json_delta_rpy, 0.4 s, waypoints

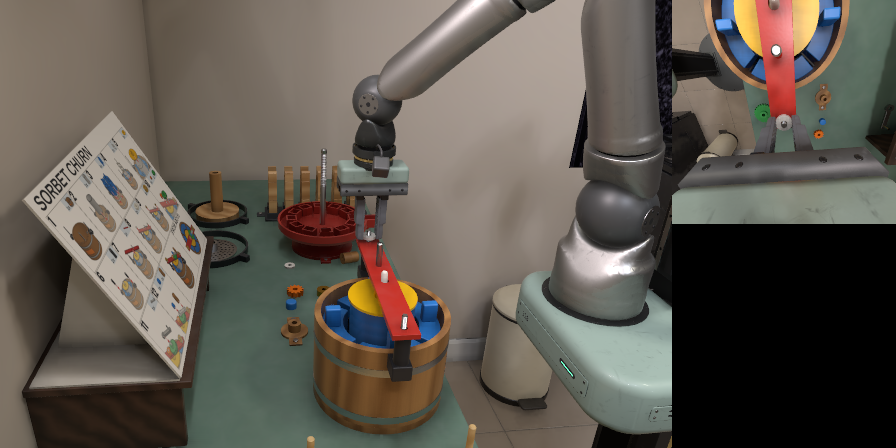R 401 -123 222, 0 0 -100, 100 0 0, 21. Base. Camera 595 734 632, -14 -90 -41, -99 14 3

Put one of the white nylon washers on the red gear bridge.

{"arm": {"position": {"x": 0.0, "y": 0.0, "z": -6.7}, "rotation": {"roll": 0.0, "pitch": -0.1, "yaw": 0.0}, "grip": 0.00}, "base": {"forward": 0.0, "left": 0.2, "turn_left": 0.0}}
